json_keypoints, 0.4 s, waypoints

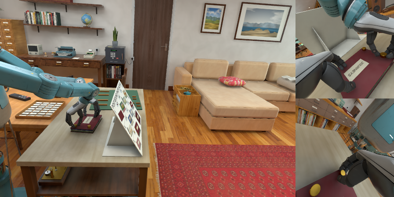R 444 -100 843, 0 -1 -100, -100 4 0, 14, tips 15 30 124, 24 58 126, 6 60 126. L 552 -6 842, -21 -27 -94, -67 74 -6, 54, tips 18 -14 124, 21 -83 125, 5 -82 125. Base. Camera 293 -1109 1388, 49 79 -36, 86 -51 6
{"right": {"points": [443.9, -99.0, 962.9, 460.8, -100.3, 842.9, 426.7, -98.8, 842.9], "thumb": [15.2, 29.8, 123.8], "index": [23.9, 57.6, 125.6], "middle": [6.4, 60.3, 125.7]}, "left": {"points": [577.4, 26.0, 954.5, 527.6, 21.2, 839.3, 576.9, -33.9, 844.1], "thumb": [17.8, -13.7, 123.9], "index": [21.2, -83.4, 125.5], "middle": [4.7, -82.2, 124.9]}, "base": [0.0, 0.0, 0.000]}

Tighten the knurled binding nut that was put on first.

{"right": {"points": [444.3, -98.8, 962.5, 449.9, -107.3, 842.5, 437.9, -91.3, 842.5], "thumb": [16.7, 47.0, 119.3], "index": [21.7, 48.3, 121.8], "middle": [6.0, 49.4, 121.2]}, "left": {"points": [576.0, 26.8, 948.2, 524.1, 24.2, 833.1, 576.3, -34.4, 837.7], "thumb": [15.3, -10.0, 124.1], "index": [21.1, -83.6, 125.5], "middle": [4.5, -83.3, 124.9]}, "base": [-0.1, -0.1, 0.000]}
